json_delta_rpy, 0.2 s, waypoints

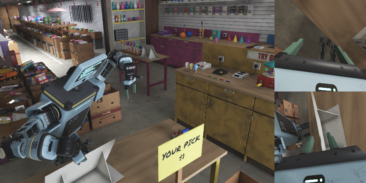R 470 -394 286, -22 62 -75, 81 -31 -49, 44. L 434 248 362, 1 0 -100, 0 -100 0, 110. Base. Camera 1120 -1051 984, -40 83 -38, 91 42 -4

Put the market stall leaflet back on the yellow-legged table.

{"right": {"position": {"x": -8.6, "y": 8.0, "z": -12.0}, "rotation": {"roll": 0.0, "pitch": 0.0, "yaw": -0.5}}, "left": {"position": {"x": -0.2, "y": -0.1, "z": 0.1}}, "base": {"forward": 0.0, "left": 0.1, "turn_left": 0.0}}
